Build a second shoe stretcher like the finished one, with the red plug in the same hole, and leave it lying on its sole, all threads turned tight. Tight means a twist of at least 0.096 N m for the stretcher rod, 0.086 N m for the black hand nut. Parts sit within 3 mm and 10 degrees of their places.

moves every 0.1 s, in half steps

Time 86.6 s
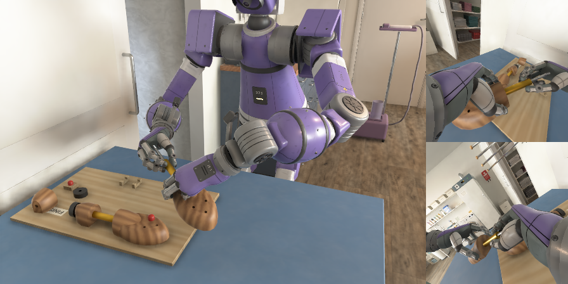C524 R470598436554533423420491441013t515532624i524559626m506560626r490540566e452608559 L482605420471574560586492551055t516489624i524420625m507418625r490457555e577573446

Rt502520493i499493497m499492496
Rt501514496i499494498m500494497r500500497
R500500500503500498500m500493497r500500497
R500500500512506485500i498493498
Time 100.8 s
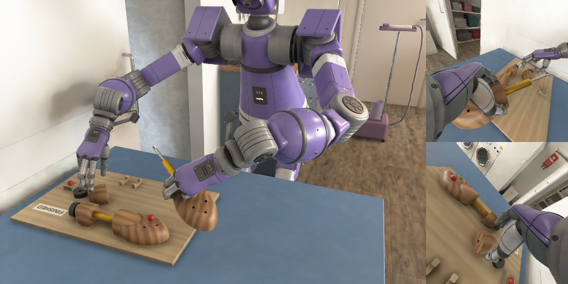C524 R418619454487599496493495400072t515503624i524590626m507590625r490540566e427581554 L482605420471574560585492551055t514489624i524420625m507418625r490457555e577573446

R498498501511406503500
R498496501507438496500
R501496502506476487500
R502496503507496481500
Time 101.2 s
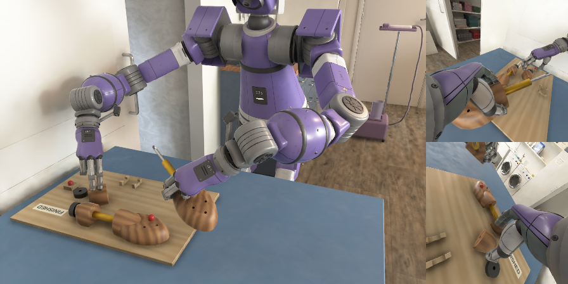C524 R418619455493600498529500404072t515503624i524590626m507590625r490540566e425575551 L482605420471574560585492551055t514489624i524420625m507418625r490457555e577573446

R503494505508500479500
R502494503508500479500
R502496503507500481500
R501498502505500490500
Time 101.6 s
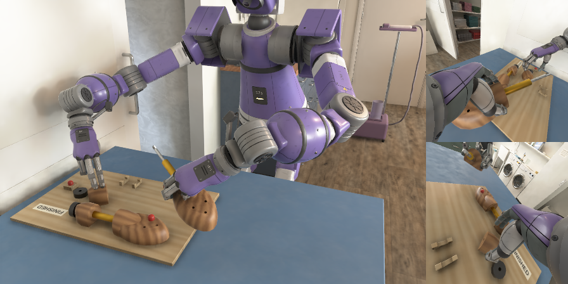C524 R419618456508600503530501404072t515503624i524590626m507590625r490540566e426575547 L482605420471574560585492551055t514489624i524420625m507418625r490457555e577573446

hold
hold
R502506499502502492500t500501500i500499500m500498500
R501514497504502483500t500503500
